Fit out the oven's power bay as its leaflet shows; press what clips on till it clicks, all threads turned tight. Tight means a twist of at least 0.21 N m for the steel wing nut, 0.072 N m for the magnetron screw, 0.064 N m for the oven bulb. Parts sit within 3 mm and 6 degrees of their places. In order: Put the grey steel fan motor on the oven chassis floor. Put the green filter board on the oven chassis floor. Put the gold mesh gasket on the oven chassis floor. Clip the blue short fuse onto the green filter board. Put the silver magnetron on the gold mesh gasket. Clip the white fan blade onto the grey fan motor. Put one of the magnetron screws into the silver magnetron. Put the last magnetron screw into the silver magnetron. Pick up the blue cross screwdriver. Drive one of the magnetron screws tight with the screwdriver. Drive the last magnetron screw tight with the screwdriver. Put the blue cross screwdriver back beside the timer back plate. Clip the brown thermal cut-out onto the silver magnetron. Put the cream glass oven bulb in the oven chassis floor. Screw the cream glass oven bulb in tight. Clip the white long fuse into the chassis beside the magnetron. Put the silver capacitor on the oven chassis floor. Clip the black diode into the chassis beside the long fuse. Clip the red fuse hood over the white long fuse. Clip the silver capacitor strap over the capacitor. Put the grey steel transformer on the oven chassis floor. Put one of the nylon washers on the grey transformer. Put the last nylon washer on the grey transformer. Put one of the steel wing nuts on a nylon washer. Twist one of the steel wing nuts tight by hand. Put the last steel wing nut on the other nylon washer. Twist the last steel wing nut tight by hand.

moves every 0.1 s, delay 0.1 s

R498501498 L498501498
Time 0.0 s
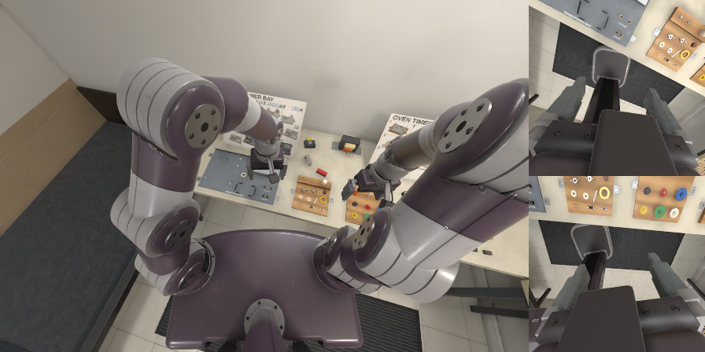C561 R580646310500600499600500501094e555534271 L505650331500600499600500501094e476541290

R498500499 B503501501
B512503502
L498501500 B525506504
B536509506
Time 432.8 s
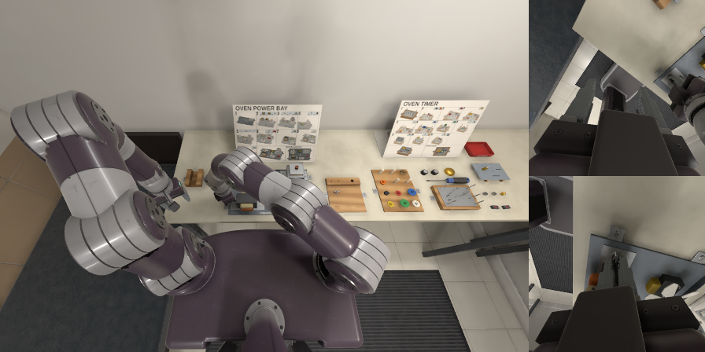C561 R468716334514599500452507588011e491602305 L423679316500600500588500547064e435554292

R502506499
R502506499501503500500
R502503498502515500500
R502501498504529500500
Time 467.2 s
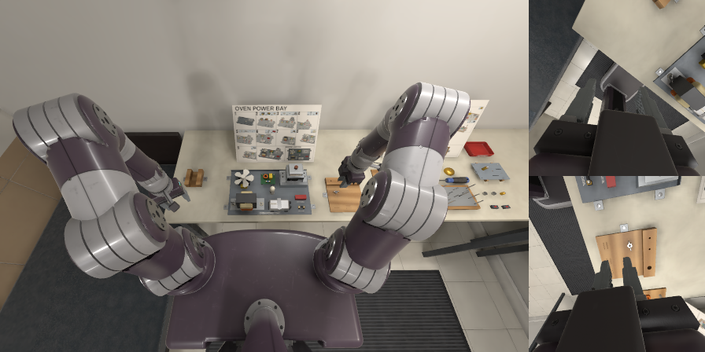C561 R584681342499600500496500600021e572562308 L423679317500600500588500547064e435555292

R485523542501497499500
R490535526501496500500
R496542510501496500500
R499537501501497500500
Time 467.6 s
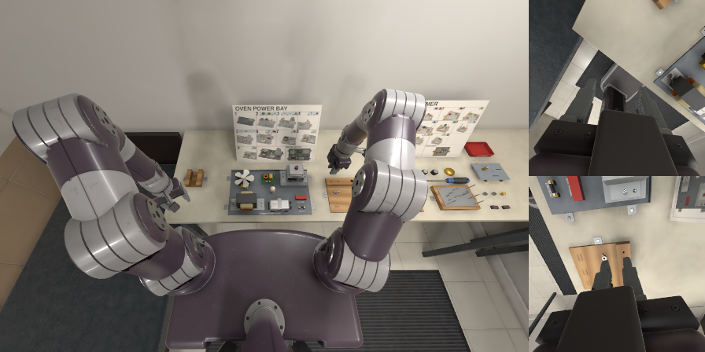C561 R580690359500600499491501600021e570574319 L423679316500600500588500547064e435555291

R500527498501498500500
R500514497
R499505498501499500500
R499501498
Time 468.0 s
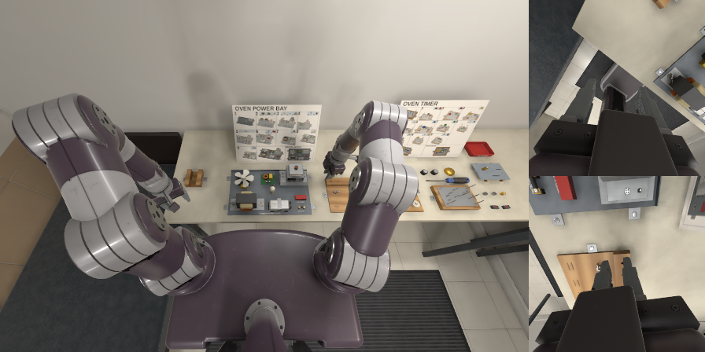C561 R579702360500600500488500599021e570584323 L423679316500600500588500547064e435555291

hold
B499499500
B494492500
B486480500
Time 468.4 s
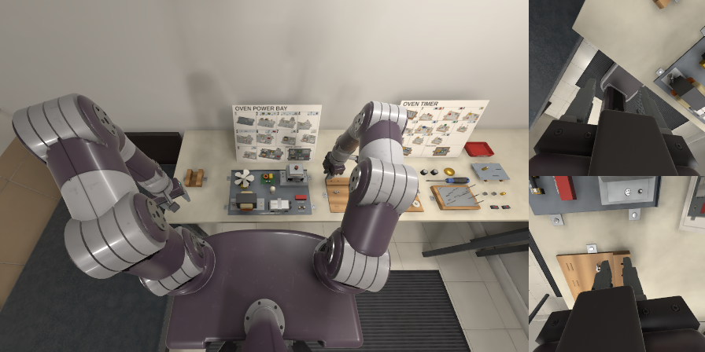C561 R579702360500600500487500599021e571584322 L423679316500600500588500547064e436555290

B479470500
B475466501
B476471501
B485484500
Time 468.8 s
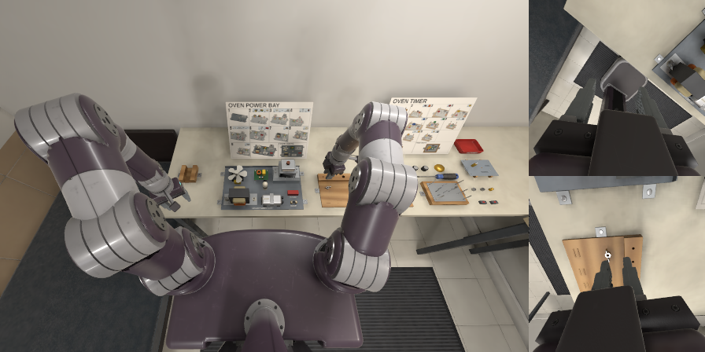C561 R579702363500600500487500599021e570585328 L423679319500600500588500548064e435556297

hold
hold
hold
hold
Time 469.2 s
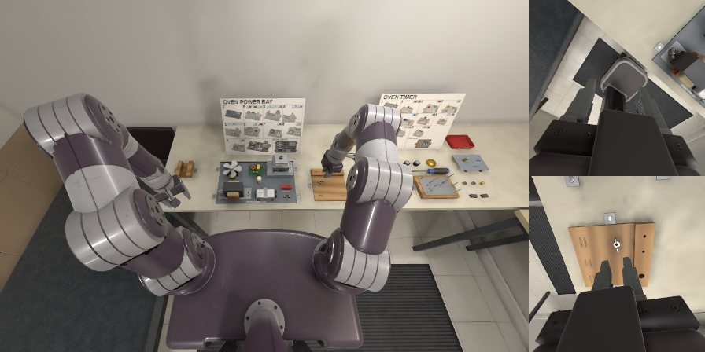C561 R578703366500600500487500599021e569587332 L422680322500600500588500547064e434558301

hold
hold
hold
hold
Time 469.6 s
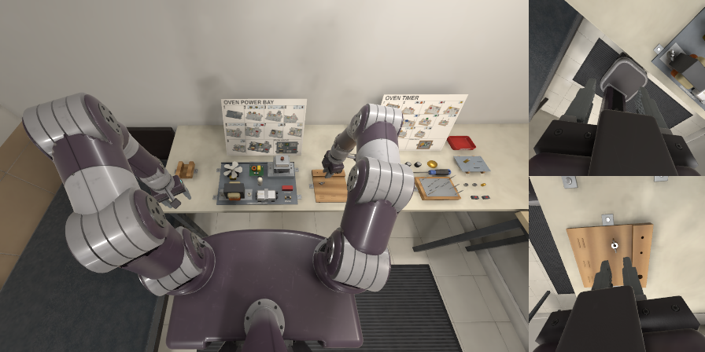C561 R579702366500600500487500599021e569587331 L423679322500600500588500547064e434557300

hold
R499502499
R500508497
R500516496
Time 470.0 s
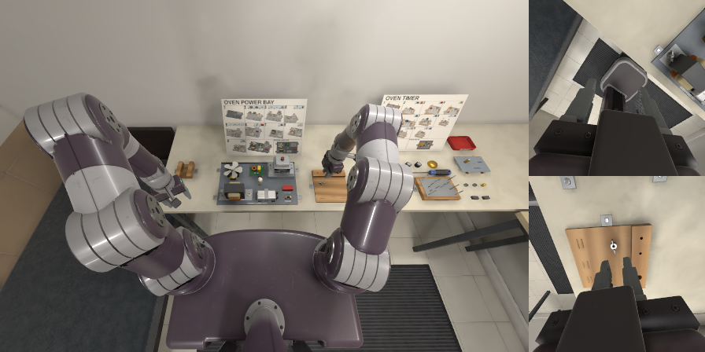C561 R579703365500600500487500599021e570587330 L423680322500600500588500547064e435557300

R500518497
R499516499
R499509499
hold
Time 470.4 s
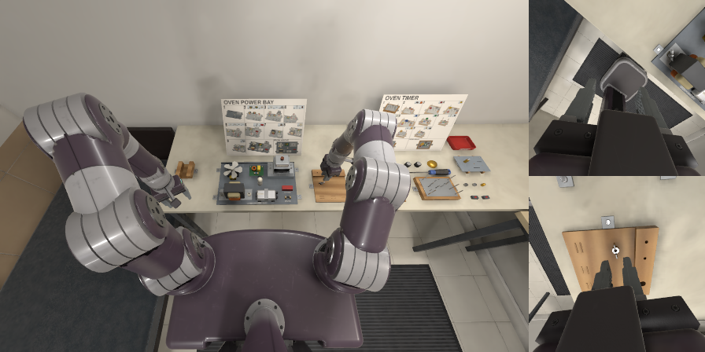C561 R579710365500600500487500599021e570593332 L423679322500600500588500547064e434557300

hold
hold
hold
hold
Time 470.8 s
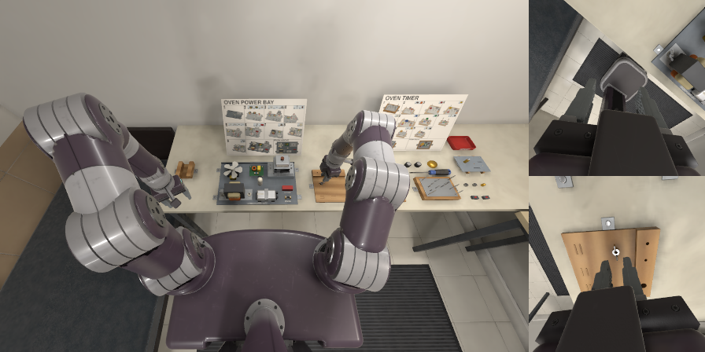C561 R579710365500600500487500599021e570593332 L423679322500600500588500547064e435557300

hold
hold
R499501500
hold
hold
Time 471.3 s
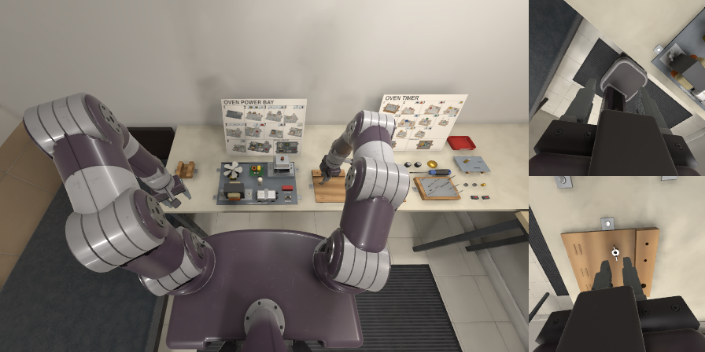C561 R578710365500600500487500599021e570594332 L423679322500600500588500547064e435557300

hold
R500508498
R500515497
R500518497500499499500
R500518498
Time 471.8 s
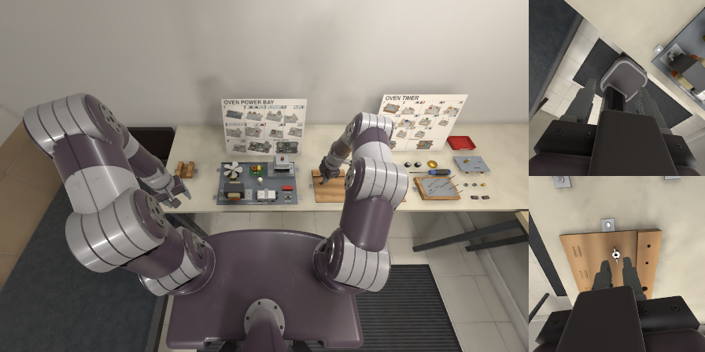C561 R578713365500600500487500599021e570596333 L423679322500600500588500547064e435557300

R499516498
R499514498
R500511499
R500508499
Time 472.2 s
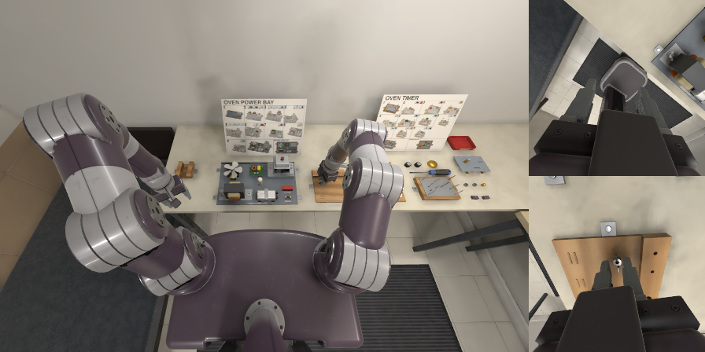C561 R578720364500600500486500599021e570602334 L423679322500600500588500547064e435557300

hold
R500502499
R500501499500500500479
hold
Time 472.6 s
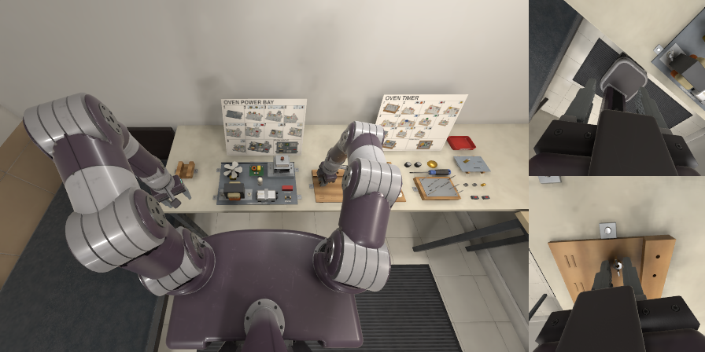C561 R578722364500600500486500599021e570604334 L423679322500600500588500547064e435557300

hold
hold
hold
hold
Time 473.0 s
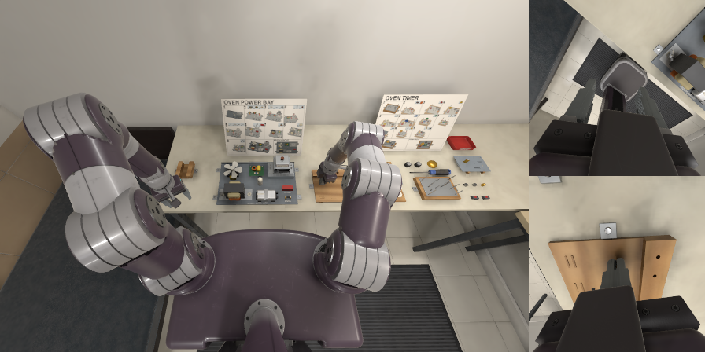C561 R578722364500600500486500599002e570604334 L423679322500600500588500547064e435557300

R500490500
R499478500
R494468498
R486464496
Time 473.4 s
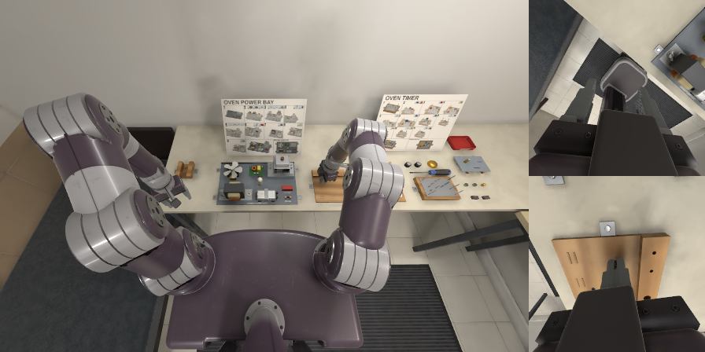C561 R578717364501600500486500599002e570600333 L423679322500600500588500547064e435557300

R471472494499501501500
R456484492499502501500
R449494491500503500500
R447499490
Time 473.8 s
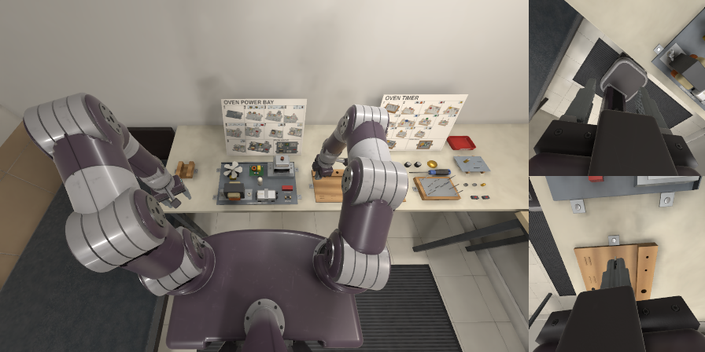C561 R566705363501600500488500599002e561587332 L423679322500600500588500547064e435557300

R447500489500502501500
R447500489499502501500
R448501489499502501500
R448501489500502501500
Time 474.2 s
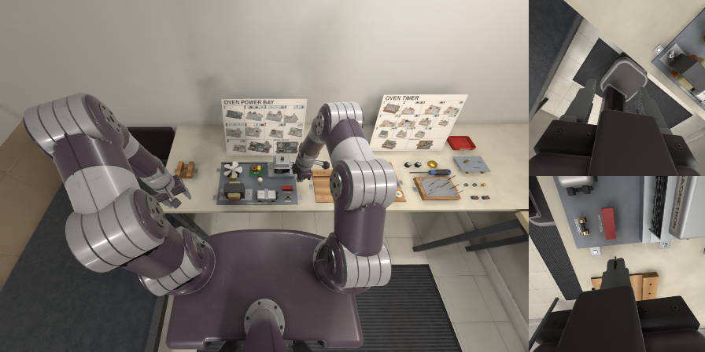C561 R544705359501600500491500600002e545585331 L423679322500600500588500547064e435557300

R447501490500502501500
R447501490500502501500
R447501489500502501500
R447501489499502501500
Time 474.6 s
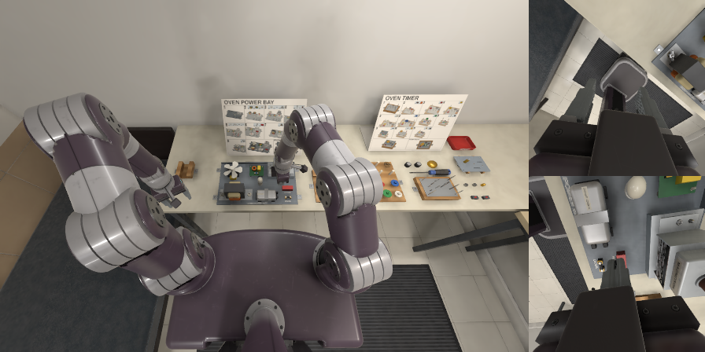C561 R521705355501600500494500600002e529585328 L423679322500600500588500547064e435557300

R447502489499503501500
R449504490
R455510491500502501500
R464515492
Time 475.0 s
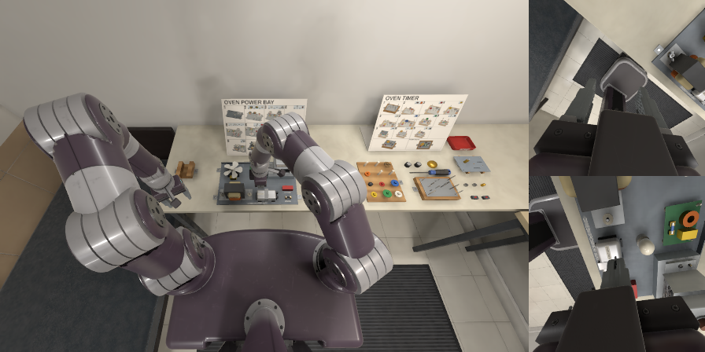C561 R499705351502600499498501600002e515588323 L423679322500600500588500547064e435557300

R480520494
R494520498
R500513499
hold
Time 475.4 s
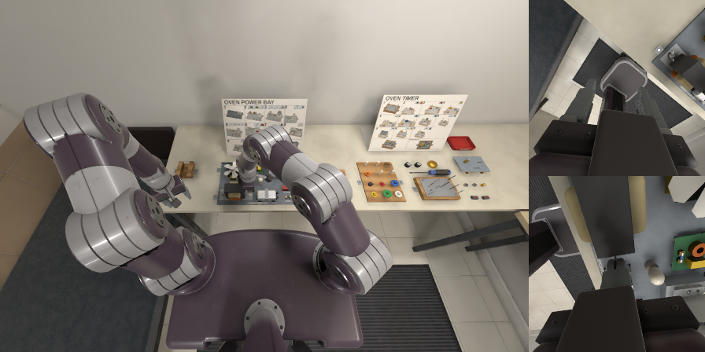C561 R489712349501600499499501600002e509596322 L423679322500600500588500547064e436557300

hold
hold
hold
hold
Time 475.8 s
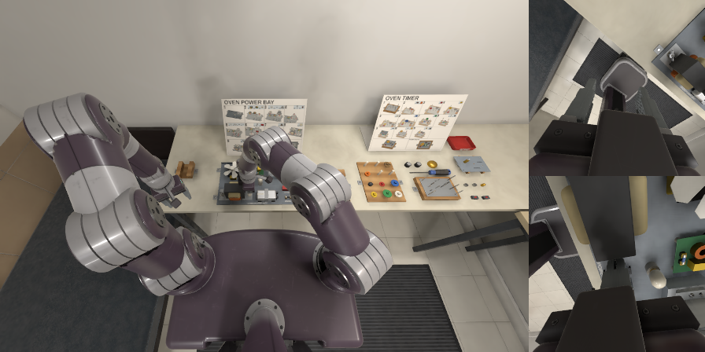C561 R489713349501600500499500600002e508597322 L423679322500600500588500547064e435557300

hold
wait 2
R502501499
hold
hold
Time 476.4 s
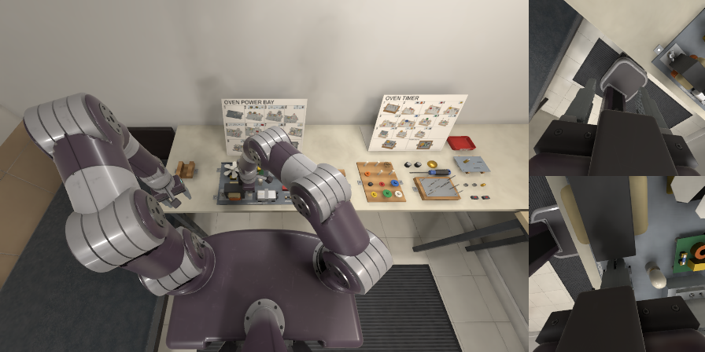C561 R489713349501600500499500600002e509597322 L423679322500600500588500547064e435557300

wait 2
R499502500
R497504500
R497504500
R497504501
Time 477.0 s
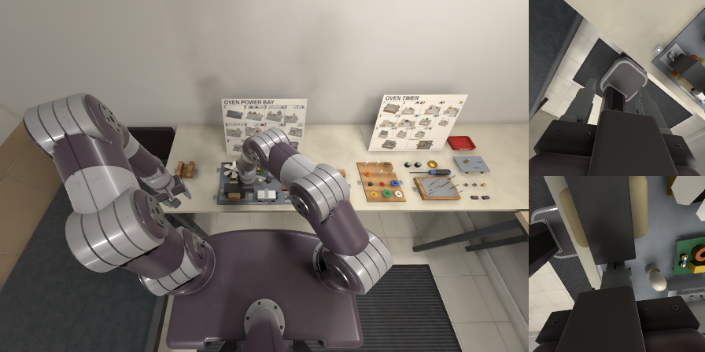C561 R488714350501600500499500600002e508598322 L423679322500600500588500547064e435557300

R497504500
R498504500
R499504500
R500505500
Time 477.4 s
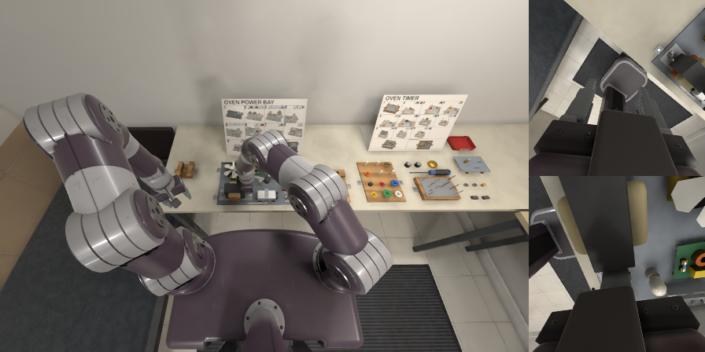C561 R487716350501600499499501600002e507600322 L423679322500600500588500547064e435557300

R500506499
R501506499
R501505499
R501505499
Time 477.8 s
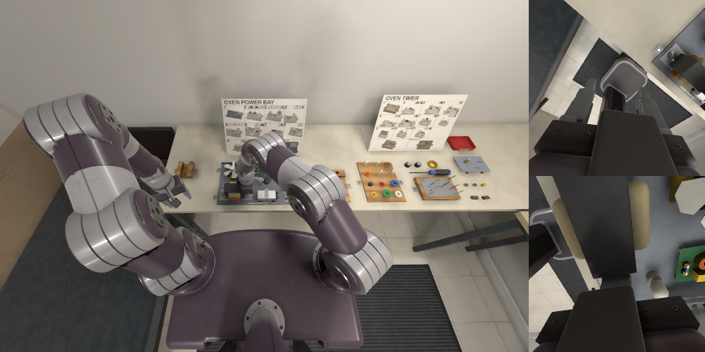C561 R487718350501600500499500600002e507602322 L423679322500600500588500547064e435557300

R501506499
R501505499
hold
R501501499
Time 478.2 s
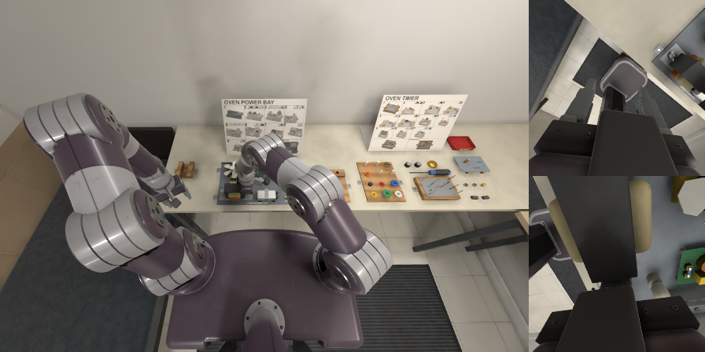C561 R486719350501600500499500600002e507604322 L423679322500600500588500547064e435557301

hold
hold
hold
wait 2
R502501499500500500510
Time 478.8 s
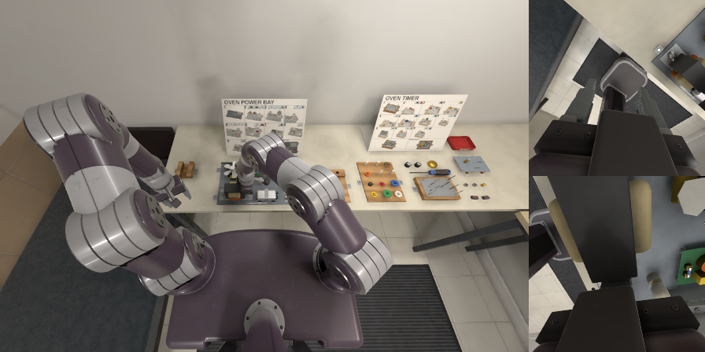C561 R486719350501600500499500600002e507603322 L423679322500600500588500547064e435557300

R502501499500500500509
hold
hold
R500500499500500502500
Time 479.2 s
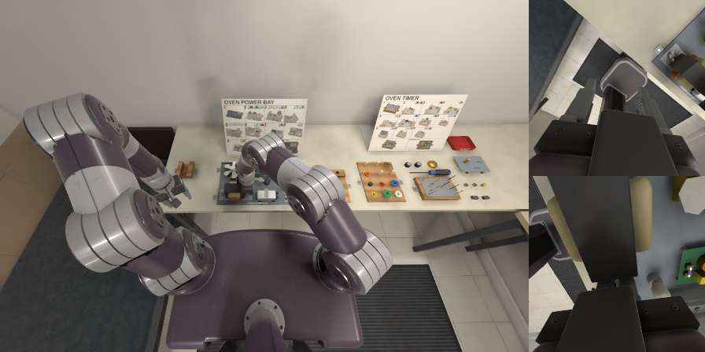C561 R487720350501600500499500600011e507603322 L423679322500600500588500547064e435557300

R501500499500500506500
R502500499500500509500
R502500499500500510500
R502500500500507508500
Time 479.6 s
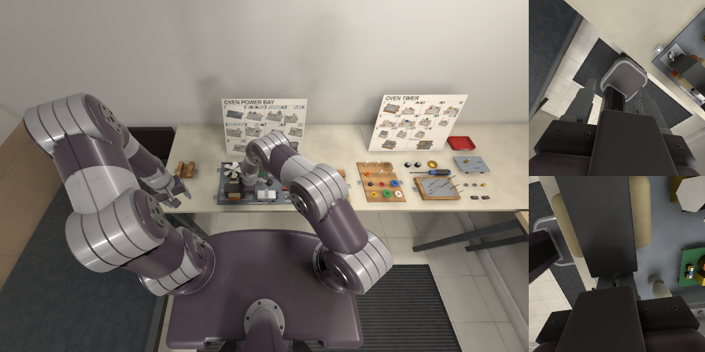C561 R487719350491600499499501600011e509602323 L423679322500600500588500547064e435557300

R501500500498521504500
R500501500495536501500
R500501499493548500500
R501501499492554500500
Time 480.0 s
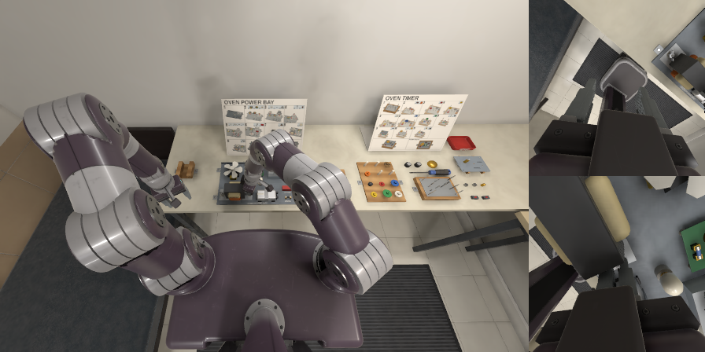C561 R487719350486599500538505593011e512602324 L423679322500600500588500547064e435557300

R501501499492556500500
R501501499492556500500
R501500499492556501500
R501501499492557501500
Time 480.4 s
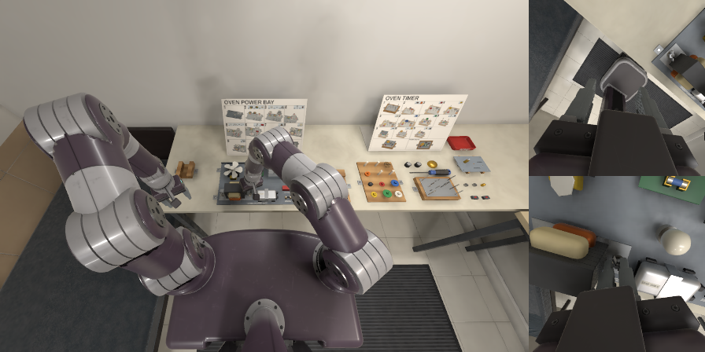C561 R487719350486599500594513532011e511601325 L423679322500600500588500547064e435557300

R501501500492556500500
R502501500491556500500
R502501499492557500500
R502501499492557500500
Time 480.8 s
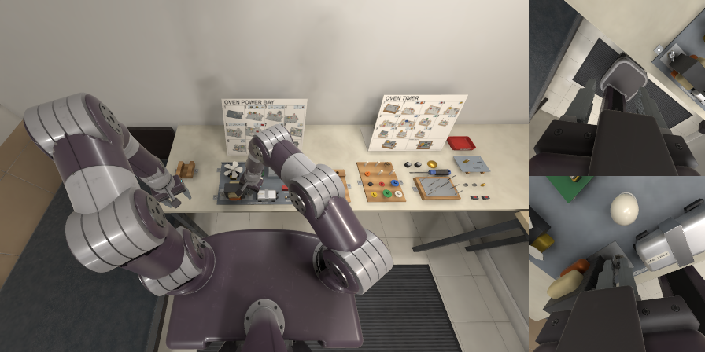C561 R487719350486599500585512449011e510600327 L423679322500600500588500547064e435557300

R501501498492556500500
R501501498492552500497
R501501499493545500509
R501501499496532500500
